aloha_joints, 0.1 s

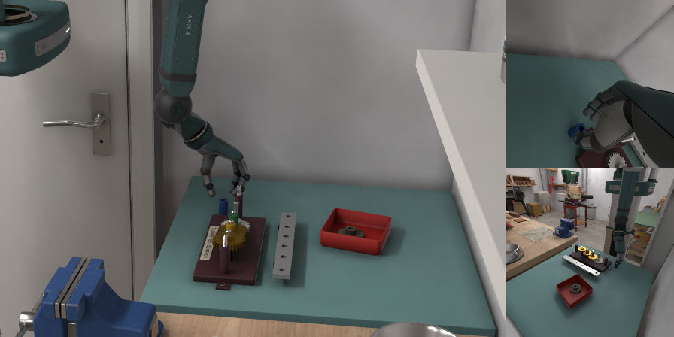R joints -26 74 114 -45 0, 448 211 55, 0 0 -100, 90 44 0, 32, tips 15 23 124, 21 70 125, 4 71 125. Torso joints 936. Camera 639 -1455 775, -7 93 -37, 100 9 3
[-0.462, 1.284, 1.988, -0.780, 0.004, 0.34, 0.015, 0.023, 0.124, 0.021, 0.070, 0.125, 0.004, 0.071, 0.125, 0.936]

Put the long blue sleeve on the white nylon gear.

[-0.459, 1.305, 1.970, -0.784, 0.002, 0.24, 0.015, 0.028, 0.124, 0.021, 0.065, 0.125, 0.004, 0.066, 0.125, 0.936]
